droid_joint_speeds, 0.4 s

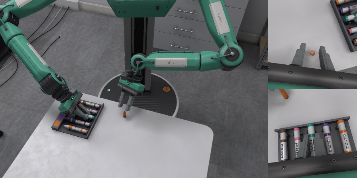R joints 41 64 -73 105 -87 36 -48, 509 -255 33, 21 61 -76, 95 -32 0, 13. L joints 58 17 -98 110 17 -71 59, 492 -86 69, 55 -32 -77, -66 -73 -17, 32. Torso joints 656. Base. Camera 1247 -63 1026, -67 2 -74, 2 100 0

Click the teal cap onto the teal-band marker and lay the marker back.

[-0.03, -0.02, 0.00, -0.05, 0.05, -0.01, -0.10, 0.75, -0.16, 0.06, 0.13, -0.04, -0.04, 0.14, 0.30, 0.71, 0.000, 0.000, 0.000, 0.000]
